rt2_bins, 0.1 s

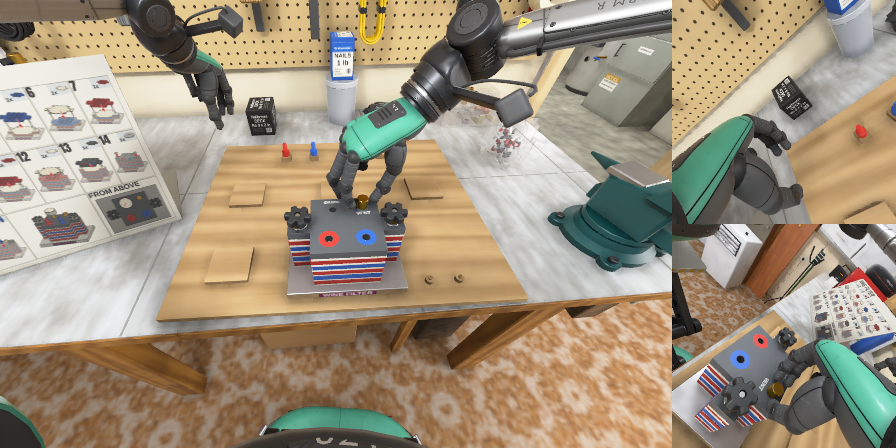R 406 -17 133, -1 11 -99, -32 94 11, 24, tips 18 26 123, 24 66 126, 6 65 125, -10 41 64, -22 40 58. L 624 270 148, 0 1 -100, -99 -12 0, 46, tips 15 -17 124, 24 -77 125, 6 -77 125, -10 -40 66, -21 -39 59. Base. Head 3 44. Camera 115 5 394, 66 4 -75, 5 -100 0

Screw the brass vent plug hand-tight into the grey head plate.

0 128 128 128 128 127 136 168 128 128 128 128 128 128 128 128 128 128 128 128 128 128 128 128 128 128 128 128 128 134 128 128 128 128 128 128 128 128 128 128 128 128 128 128 128 128 128 128 128 128
